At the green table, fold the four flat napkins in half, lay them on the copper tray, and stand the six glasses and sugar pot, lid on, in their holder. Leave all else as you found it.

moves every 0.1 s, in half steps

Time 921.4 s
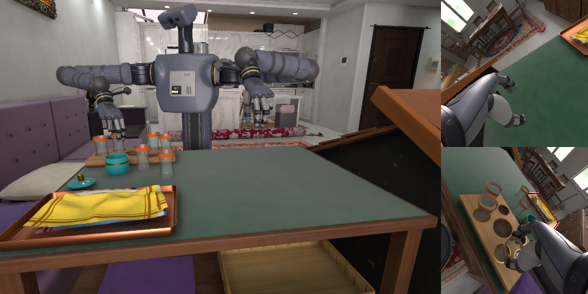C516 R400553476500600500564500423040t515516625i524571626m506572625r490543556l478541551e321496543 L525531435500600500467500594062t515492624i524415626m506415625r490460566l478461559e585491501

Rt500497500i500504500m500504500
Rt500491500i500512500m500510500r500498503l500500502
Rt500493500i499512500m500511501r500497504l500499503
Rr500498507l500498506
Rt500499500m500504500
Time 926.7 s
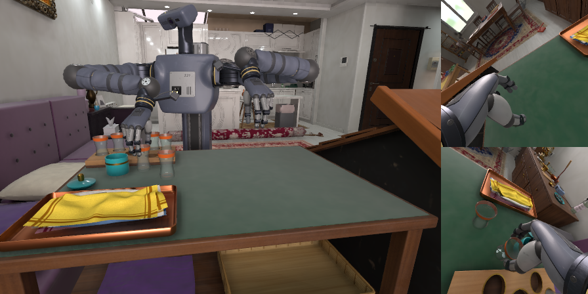C516 R435555440500600500477500403051t515513625i524580626m507579625r490540566l478539559e363498488 L525531435500600500467500594062t515492624i524415626m506415625r490460566l478461559e585492501

Rt500504500i500495500m500495500
Rt500504500i500495500m500495500
Rt500504500i500495500m500495500
Rt500504500i500494500m500495500
Rt500501500i500494500m499500500
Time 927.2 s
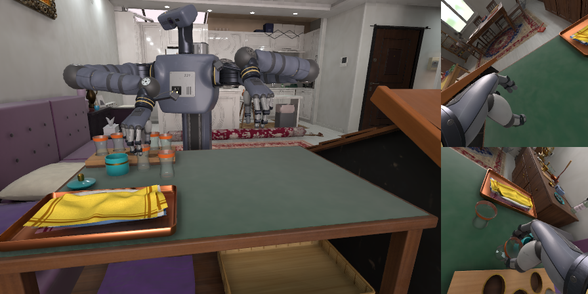C516 R435555440500600500477500403040t515517625i524572626m506572625r490540566l478539559e363498488 L525531435500600500467500594062t515492624i524415626m506415625r490460566l478461559e585492501

Ri500499500m500499500
Rt500508499i499497499m500497499r500500499
Rt501514497i499495498m500494498r500500497l500500497
Rt501516497i499493498m500493498l501500497
Rr500500497
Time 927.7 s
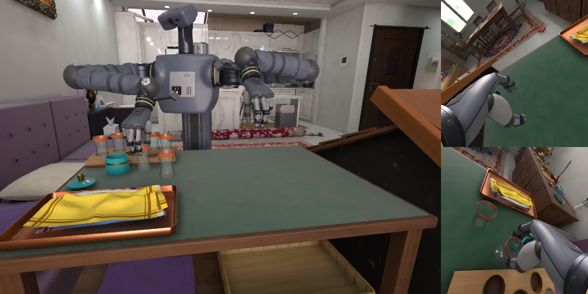C516 R435555440500600500477500403038t515519624i524572625m506572625r490540563l479539557e363498488 L525531435500600500467500594062t515492624i524415626m506415625r490460566l478461559e585492501

Ri499492499m500492498r500500497l501501498
Rl500500498
Rr500500497l500500498
Rt501515497r500500497l500500498
R499500502
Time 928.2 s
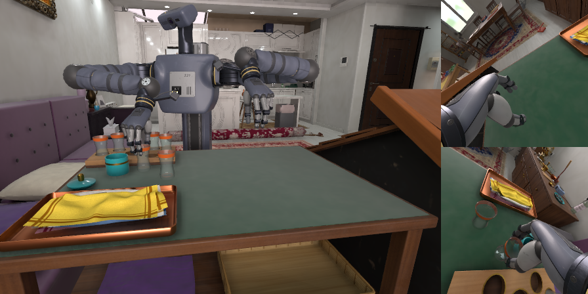C516 R435555440500600500477500403038t515519624i524571625m507572625r490540559l479540554e363498488 L525531435500600500467500594062t515492624i524415626m506415625r490460566l478461559e585492501

R499492502r500501498l500501498
R500484500
R500478500
R500470500r499501499l500501499
R500464500e498472499
